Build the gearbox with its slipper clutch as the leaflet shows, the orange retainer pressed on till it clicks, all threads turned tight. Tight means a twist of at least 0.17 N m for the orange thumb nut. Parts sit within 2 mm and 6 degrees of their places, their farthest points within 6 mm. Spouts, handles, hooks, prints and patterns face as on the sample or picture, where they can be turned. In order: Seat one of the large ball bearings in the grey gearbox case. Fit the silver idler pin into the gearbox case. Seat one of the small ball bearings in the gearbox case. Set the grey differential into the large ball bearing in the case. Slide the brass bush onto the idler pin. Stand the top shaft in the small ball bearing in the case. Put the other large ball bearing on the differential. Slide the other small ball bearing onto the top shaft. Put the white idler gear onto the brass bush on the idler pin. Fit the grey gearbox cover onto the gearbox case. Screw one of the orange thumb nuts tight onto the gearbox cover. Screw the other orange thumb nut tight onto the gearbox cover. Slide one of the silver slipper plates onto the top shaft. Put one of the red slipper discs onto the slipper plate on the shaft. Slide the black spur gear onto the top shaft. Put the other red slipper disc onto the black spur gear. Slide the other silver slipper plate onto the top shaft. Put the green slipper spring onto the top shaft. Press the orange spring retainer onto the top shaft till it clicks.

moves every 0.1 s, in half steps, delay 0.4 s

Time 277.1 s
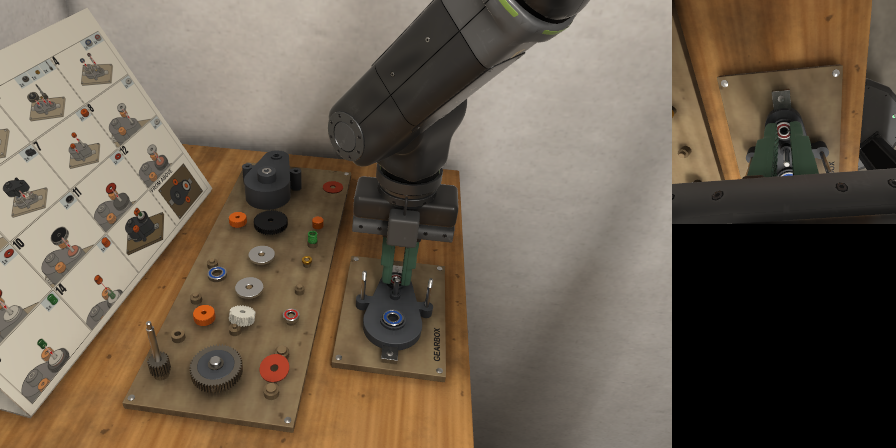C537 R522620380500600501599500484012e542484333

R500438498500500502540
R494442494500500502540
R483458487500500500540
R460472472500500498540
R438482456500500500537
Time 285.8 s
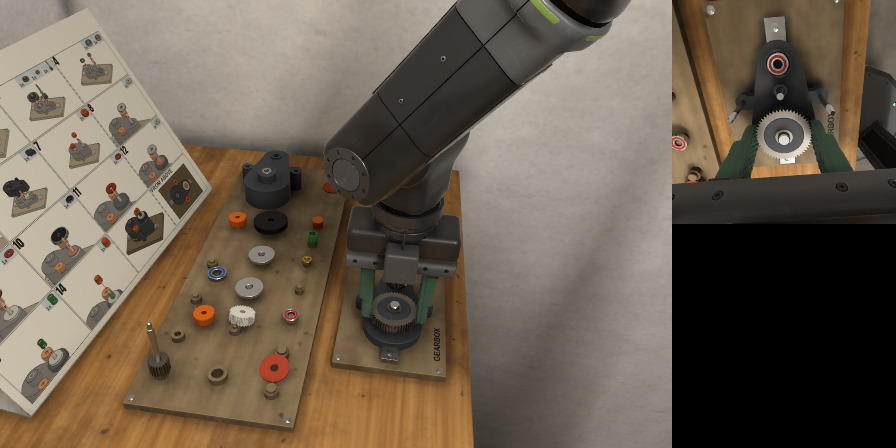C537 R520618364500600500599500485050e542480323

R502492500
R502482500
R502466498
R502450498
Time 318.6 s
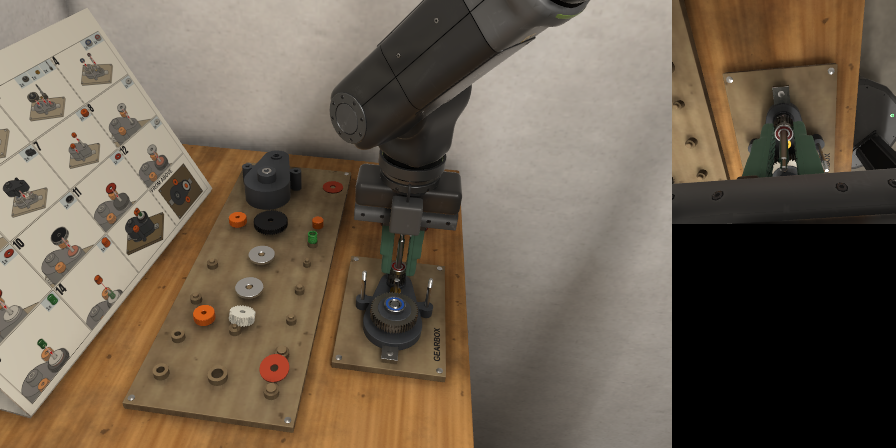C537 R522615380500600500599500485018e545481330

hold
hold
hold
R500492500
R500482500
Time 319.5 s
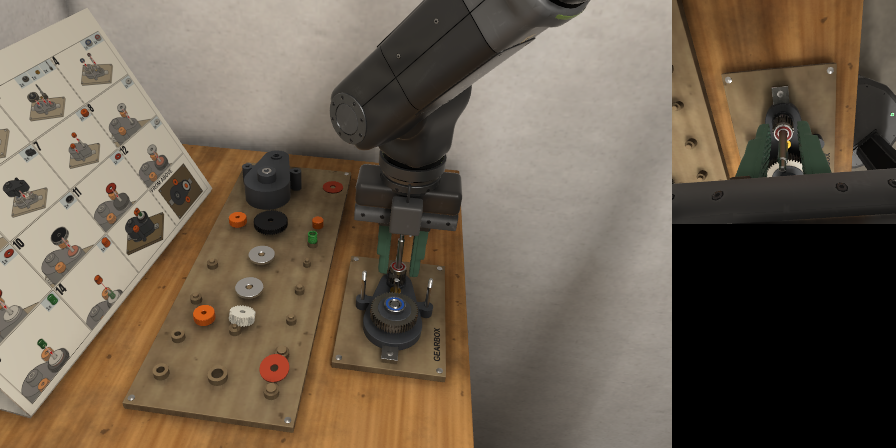C537 R522615380500600500599500484026e545481330

R484452493496504502500
R461470488492512504500
R437488482490518503500
R419500477486520505500
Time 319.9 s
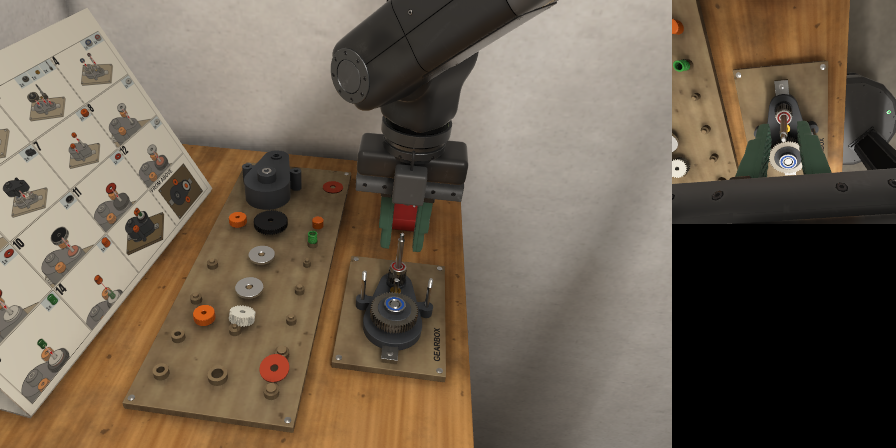C537 R522604380500600500599500484026e551477324

R411508473484522505500
R411516473484524505500
R413524475484524505500
R415530475484524505500
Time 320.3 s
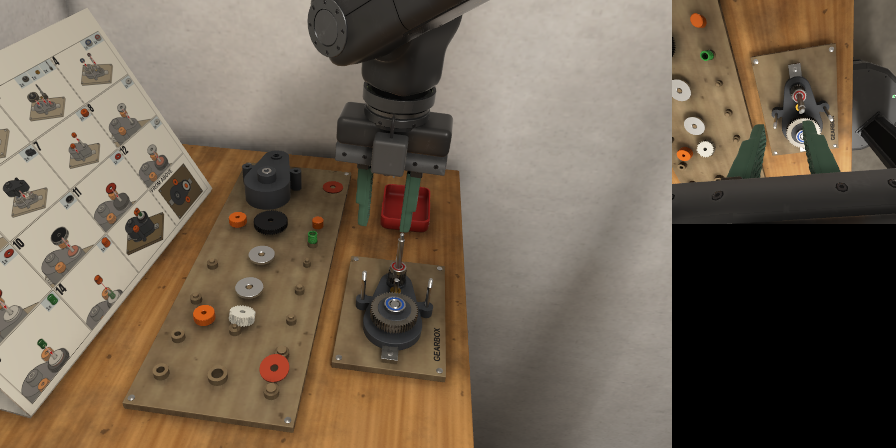C537 R514597378498600495597501477036e550476321

R421540475484522505500
R429548478484522505500
R447552485486520503500
R469550490490516501500
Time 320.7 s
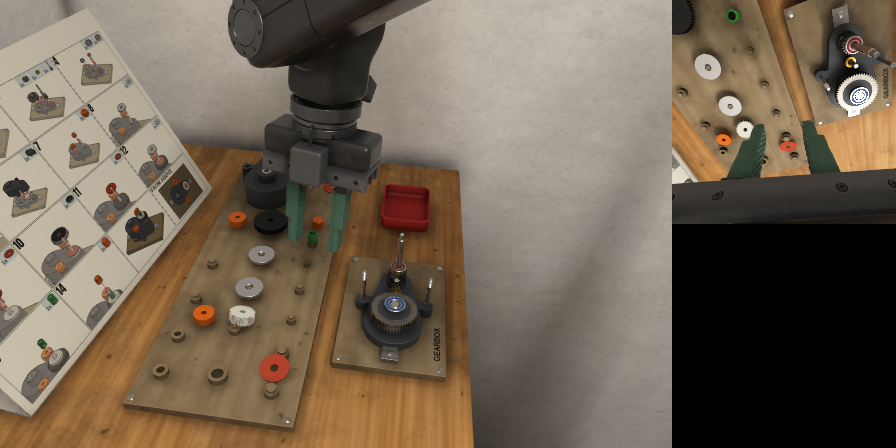C537 R495600372493599484592500460036e540481325

R486540495492510502500
R496528498494506502500
R500516500
hold
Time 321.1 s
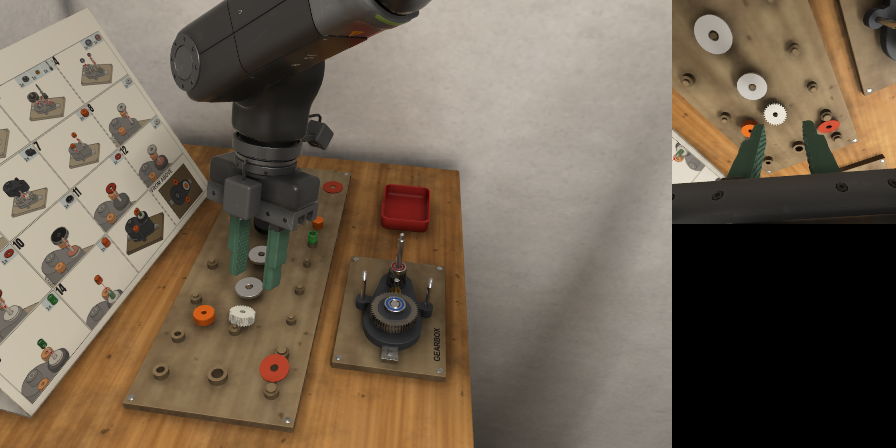C537 R479611368487596474584497446036e529490330

R502498498
hold
hold
hold
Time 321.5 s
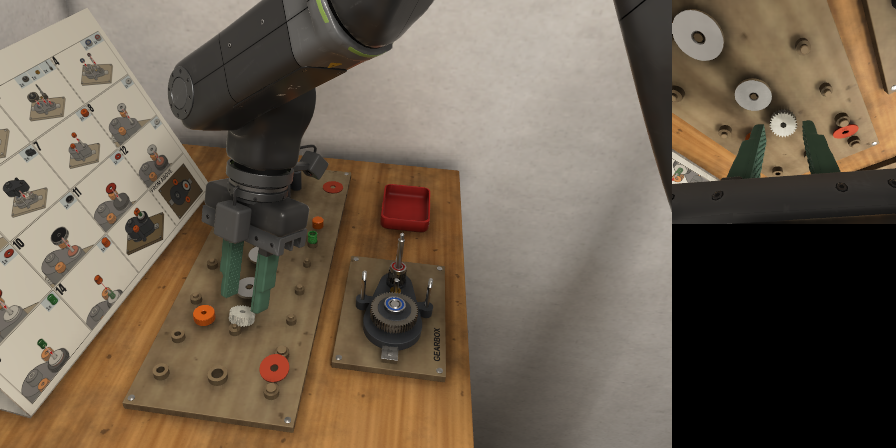C537 R477618367486595471581494442036e525494334

R500506498
R500512496
R498516494500502502500
R498516494
R500514494500502500500
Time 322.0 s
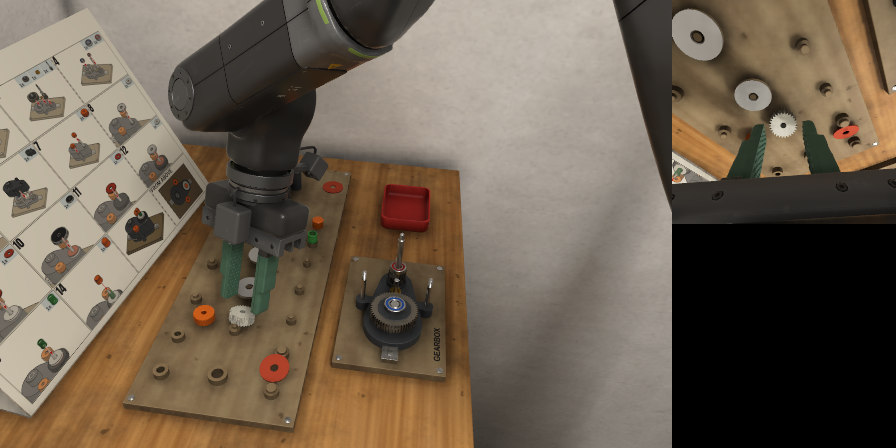C537 R477618367485595471581495442036e525494333

R502508496
R502502498
hold
R502498500500500500481
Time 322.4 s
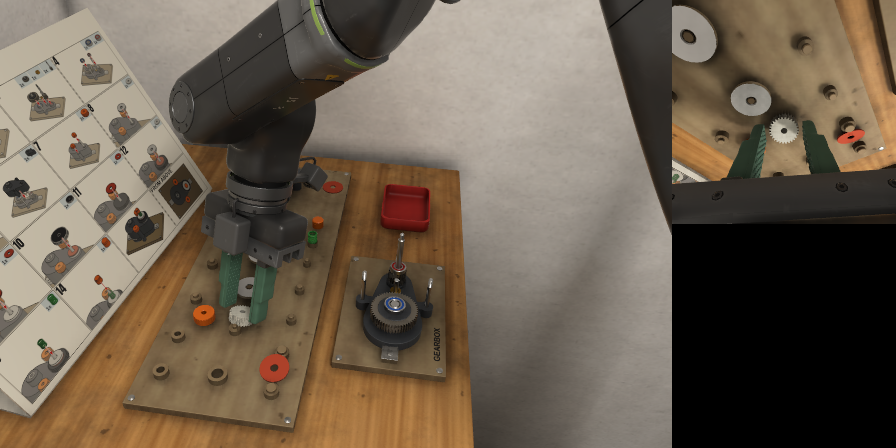C537 R476621366484594471581495441036e524496334

hold
hold
hold
hold
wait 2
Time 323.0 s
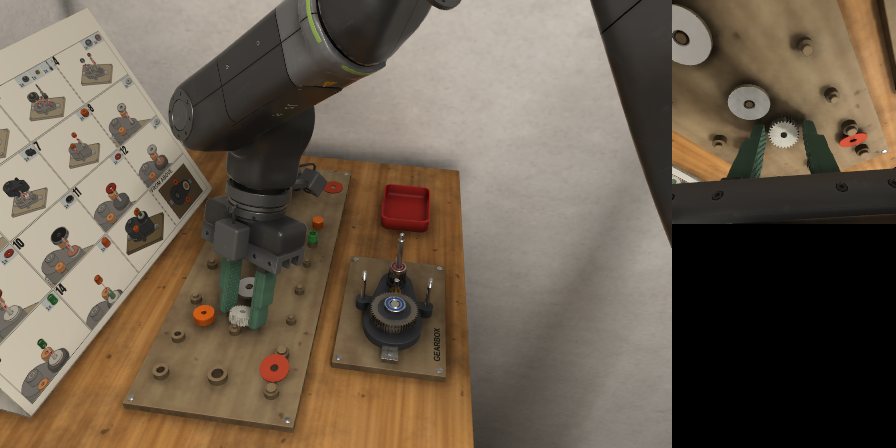C537 R476622366485594471580495440036e523496334

R502488498
R502472498
R510450501506494500500
R522432503510486499500
R544428507514482499500
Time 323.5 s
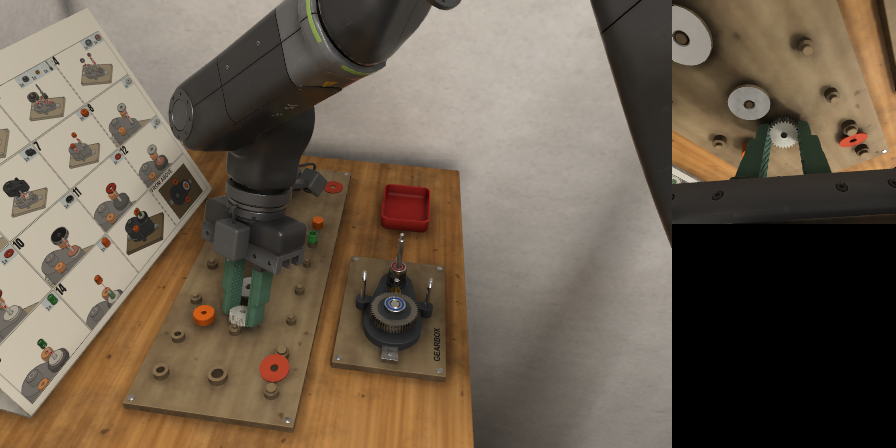C537 R476622366485594471580495440026e523496334

R564436510516480497500
R577448513516478497500
R583458515516478497500
R589468515516478495500
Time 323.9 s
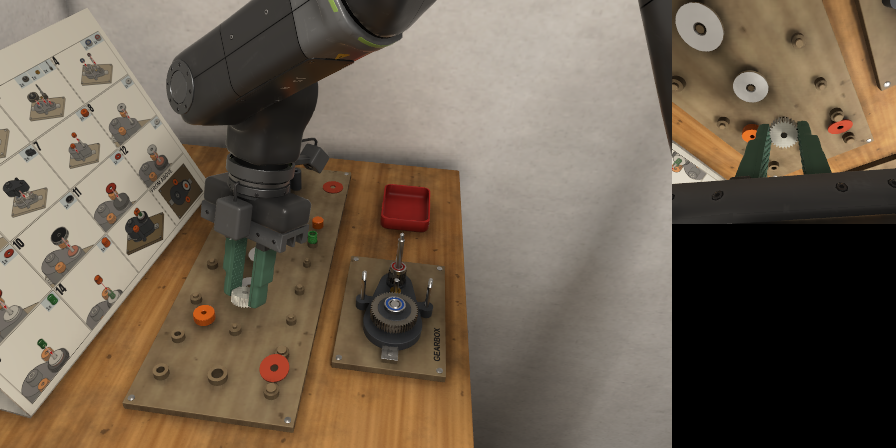C537 R479610366487596475584497446026e531488328

R591474515516478493500
R591482515516478493500
R589490515516480493500
R577500513512482495500
